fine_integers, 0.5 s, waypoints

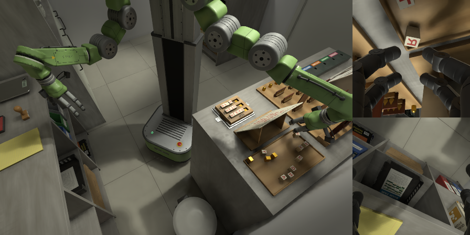R 503 -251 120, 0 0 -100, 0 100 0, 126, tips 18 -74 147, 18 74 147, -18 74 147, -18 -74 147. L 128 714 61, -29 -21 -93, 58 -81 0, 25, tips 18 20 147, 18 -20 147, -18 -20 147, -18 20 146. Base. Camera 750 458 736, -52 -30 -80, -45 89 -4
50281,-25061,11968,-1,-31402,7,12610,1842,-7384,14667,1842,7366,14673,-1842,7365,14673,-1842,-7366,14673,12845,71355,6089,28383,9118,-5300,2459,1826,2015,14705,1842,-2044,14714,-1842,-1976,14667,-1842,1961,14636,0,0,0

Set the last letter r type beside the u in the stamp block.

50315,-25073,11948,-1,-31411,-8,12610,1842,-7381,14669,1842,7362,14675,-1842,7362,14675,-1842,-7362,14675,12903,71744,4614,29530,6046,-5551,2429,1826,1944,14707,1842,-2052,14709,-1842,-1979,14688,-1842,1955,14631,11,-1,-1
